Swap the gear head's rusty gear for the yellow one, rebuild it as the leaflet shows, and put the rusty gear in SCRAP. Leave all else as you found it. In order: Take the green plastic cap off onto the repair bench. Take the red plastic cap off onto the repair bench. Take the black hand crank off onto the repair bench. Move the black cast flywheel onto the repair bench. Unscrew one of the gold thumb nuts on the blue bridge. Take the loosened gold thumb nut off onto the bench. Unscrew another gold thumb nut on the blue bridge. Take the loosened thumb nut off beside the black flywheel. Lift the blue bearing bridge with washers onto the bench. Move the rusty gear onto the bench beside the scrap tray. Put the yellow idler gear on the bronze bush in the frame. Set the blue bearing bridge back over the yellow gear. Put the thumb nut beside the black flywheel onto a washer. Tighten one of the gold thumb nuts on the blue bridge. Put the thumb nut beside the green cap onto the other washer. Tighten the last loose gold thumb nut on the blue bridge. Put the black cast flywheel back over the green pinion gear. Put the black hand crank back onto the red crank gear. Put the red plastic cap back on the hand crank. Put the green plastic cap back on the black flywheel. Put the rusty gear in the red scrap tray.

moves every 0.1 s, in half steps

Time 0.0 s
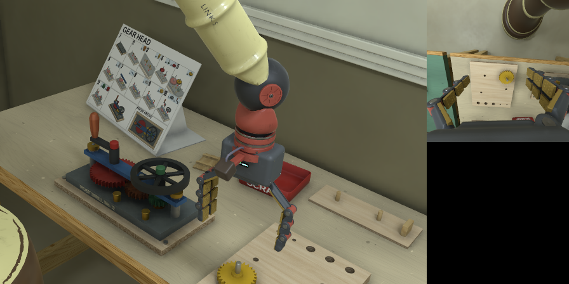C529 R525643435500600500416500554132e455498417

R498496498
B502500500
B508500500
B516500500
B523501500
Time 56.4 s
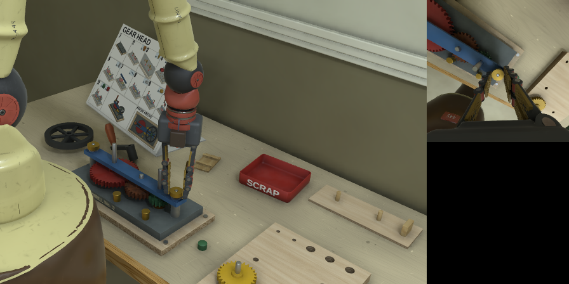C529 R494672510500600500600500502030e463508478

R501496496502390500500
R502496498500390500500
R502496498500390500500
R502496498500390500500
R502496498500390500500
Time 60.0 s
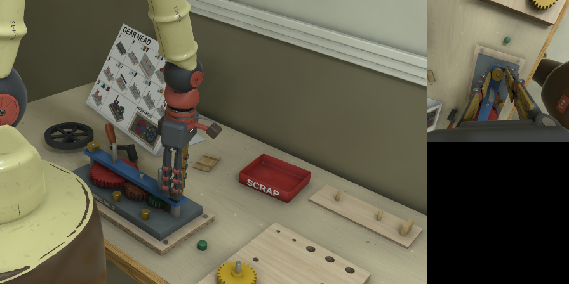C529 R494671509500600500454500411038e463508478

R500498498500618500500
R500496498500618500500
R500496498500618500500
R500496498500618500500
R500498498500618500500
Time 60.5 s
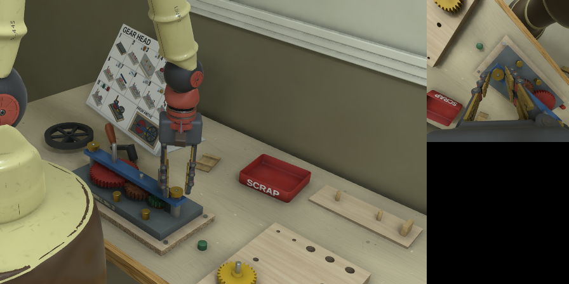C529 R494671510500600500400500503038e463508478

R500498498500618500500
R500498498500618500500
R500496498500620500500
R499496496500620500500
R499496496500618500500
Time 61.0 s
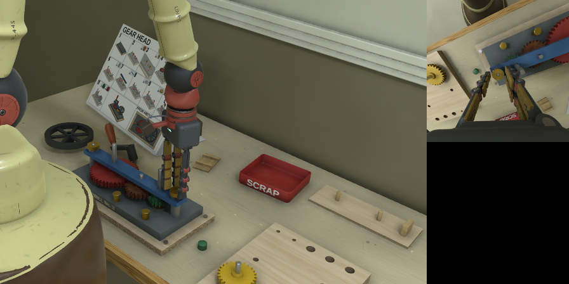C529 R494671509500600500459500591038e463508478

R500498498500618500500
R500498498500618500500
R498498498500618500500
R498496498500618500500
R500496498500618500500
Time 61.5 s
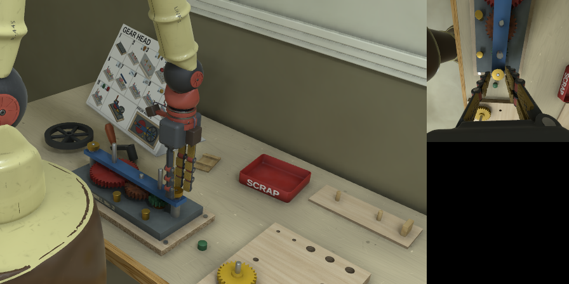C529 R494671509500600500556500583038e463508478

R500496498500618500500
R500498498500618500500
R500498498500618500500
R500498498500618498500
R500496498500610498500
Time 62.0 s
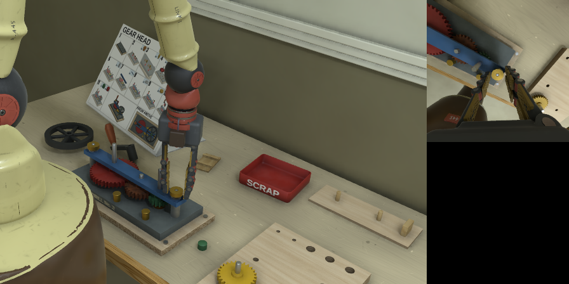C529 R494671509500600500597500475038e463508478

R498496498500570500500
hold
R500498498
hold
R500498498500500500484
hold
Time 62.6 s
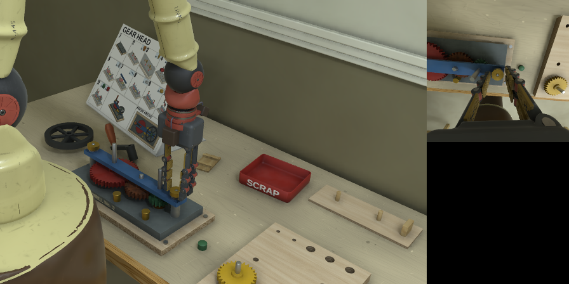C529 R494671509500600500585500447038e463508478

R500496498500498500500
R500496498500496500500
R500496498500488500500
R500498498502452500500
R501498496502412500500
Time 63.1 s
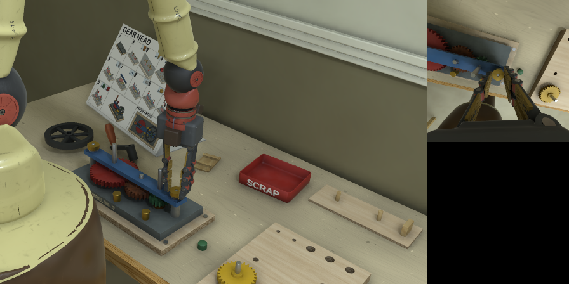C529 R494671510500600500596500470030e463508478

R502498498500394500500
R502498498500390500500
R502498498500388500500
R502498498500388500500
R502498498500390500500
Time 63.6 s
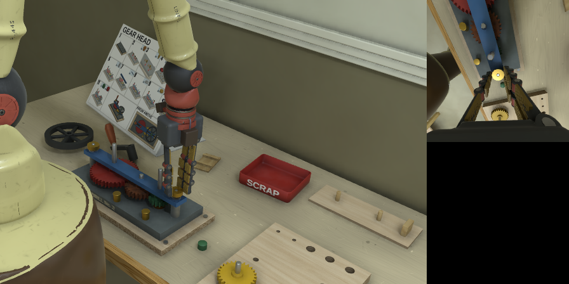C529 R494671509500600500574500567029e463508478

R502498498502390500490
R502498498500390500500
R502498498500390500500
R502498498500388500500
R502496498500390500500
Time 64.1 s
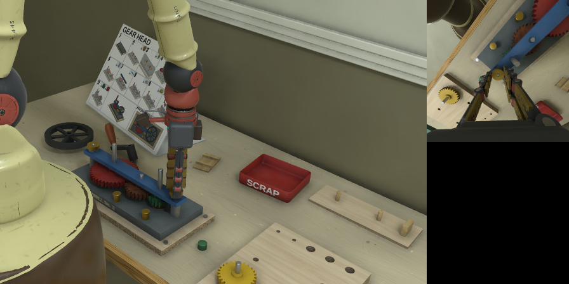C529 R494671509500600500479500598029e463508478

R500496498500390500500
R500496498500390500500
R500496498500390502500
R500496498500390502500
R500496498500390500500
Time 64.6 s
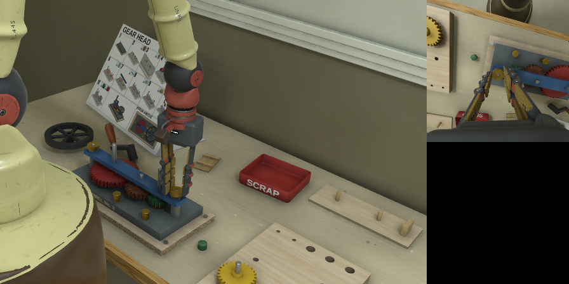C529 R494671510500600500405501531029e463508478

R500496498500390500500
R500496498500390502500
R499496496500390502500
R499496496500390500500
R499496496500390500500
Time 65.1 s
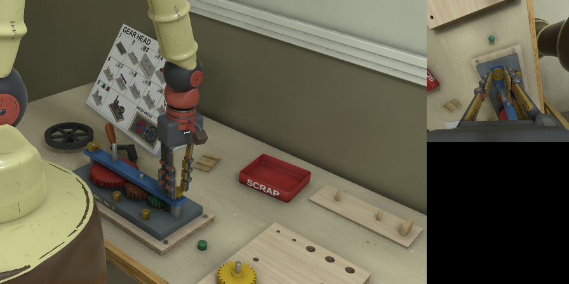C529 R494671510500600500419501442029e463508477

R499496496500390500500
R499496496500390500500
R499496496500388500500
R499496496500388500500
R499496496500390500500
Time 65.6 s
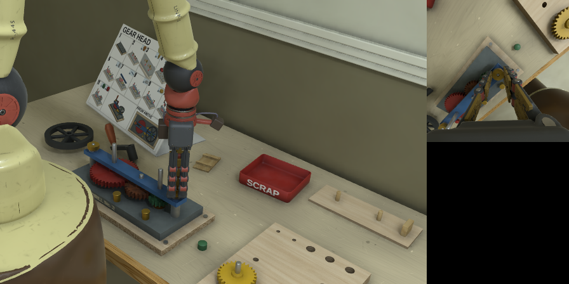C529 R494671510500600500520500402029e463508477

R501496496500398500500
R501496496500436500500
R501496496500478500500
hold
hold
R500498498500500500500
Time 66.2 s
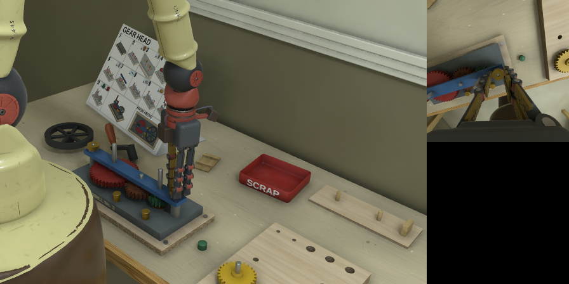C529 R494671510500600500556500417029e463508477

hold
hold
hold
R501498496500502500515
R501496496500512500508
R501496496500552500500
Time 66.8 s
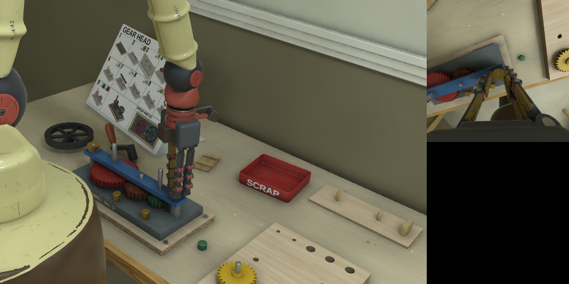C529 R494671510500600500553500415029e463508477

R501496496500594500500
R501498496500616500500
R500498498500620500500
R500498500500618500500
R500496500500618500500
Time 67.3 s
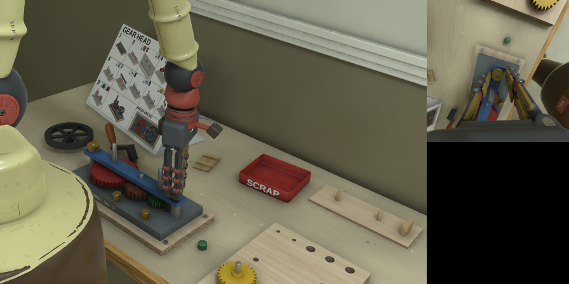C529 R494671509500600500455500410037e463508477

R500496498500618500500
R500496498500618500500
R500498498498618500500
R498498498498618500500
R498498498500620500500
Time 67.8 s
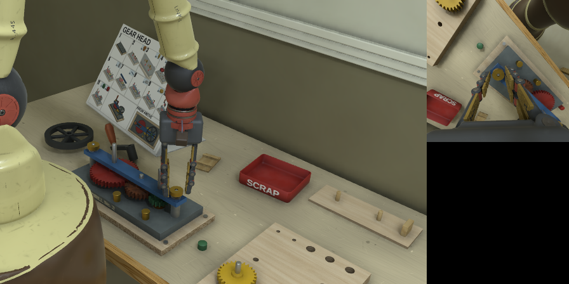C529 R494671510500600500401500490037e463508478

R499496496500620500500
R499496496500618500500
R500498498500618500500
R500498498500618500500
R500498498500618500500
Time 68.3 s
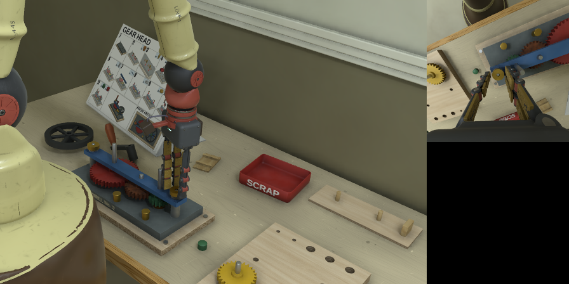C529 R494671509500600500458500591037e463508478

R500496498500618500500
R500496498500618500500
R500496498500618500500
R498498498500618500500
R498498498500618500500
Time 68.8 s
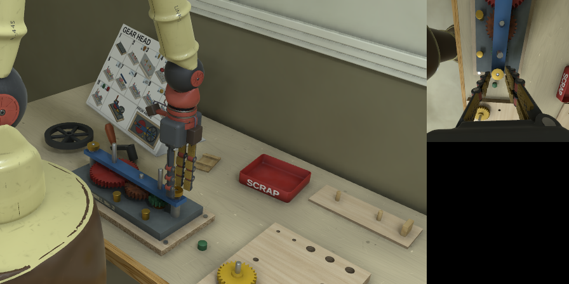C529 R494671510500600500563500577037e463508477

R500498498500620500500
R500496498500620500500
R500496498500618500500
R499498496500618500500
R499498496500610500500
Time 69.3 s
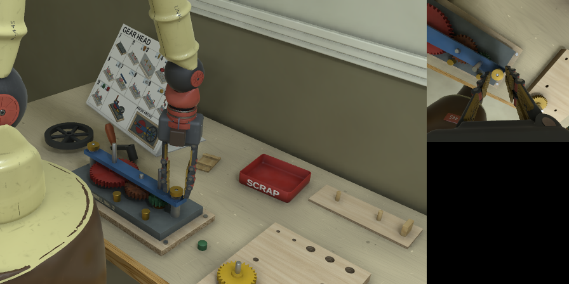C529 R494671509500600500597500476037e463508477

R498498498500568500500
R498496500500524500500
R500498498
hold
hold
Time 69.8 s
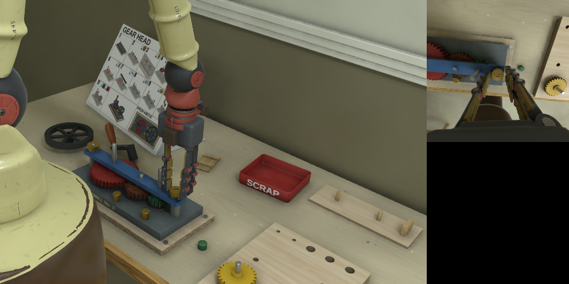C529 R494671509500600500585500448037e463508478

R500496498
R498496498
R498496498
R498496498
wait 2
R500498498500498500484
hold
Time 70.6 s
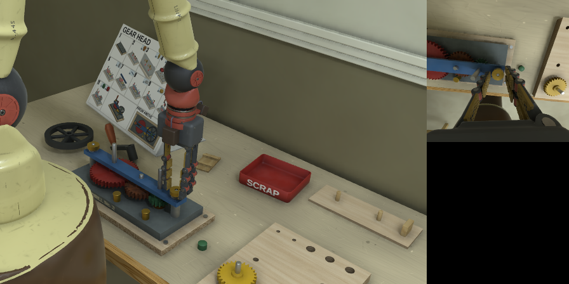C529 R494671510500600500586500449037e463507478

R500496498500498500500
R500496498500490500500
R500496498500452500500
R499498496500412500500
R499498496500396500500
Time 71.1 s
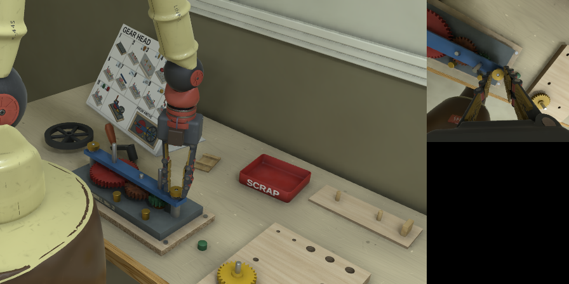C529 R494671510500600500600500491030e463507478

R499498496500392500500
R500498498500390500500
R500498498500392500500
R500498498502392500500
R500498498502392500500
